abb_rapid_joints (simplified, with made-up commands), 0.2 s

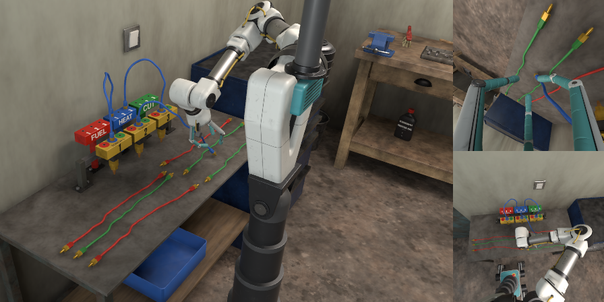R joints 94 50 -130 132 68 -96 87, 373 -347 103, -8 -56 -83, 100 -2 -9, 48, tips 0 -30 200, 26 15 199, -26 15 200. Torso joints 445. Base. Camera -290 876 929, 38 -76 -53, -87 -49 8
MoveAbsJ [93.8,50.2,-130.3,132.2,67.8,-95.8,86.6], v10, fine, tool0;
g_MoveTo 47.6;
Set_thumb [0.0,-30.2,199.5];
Set_index [25.9,15.0,199.2];
Set_middle [-26.3,15.2,199.5];
Set_torso [445.3];
Set_base [0.0,0.0,0.0];

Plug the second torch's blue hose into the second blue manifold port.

MoveAbsJ [88.5,50.7,-128.4,127.0,63.7,-94.4,83.4], v150, fine, tool0;
g_MoveTo 47.7;
Set_thumb [0.0,-30.6,199.1];
Set_index [25.9,15.1,199.2];
Set_middle [-26.1,14.8,199.2];
Set_base [0.0,-0.1,0.0];
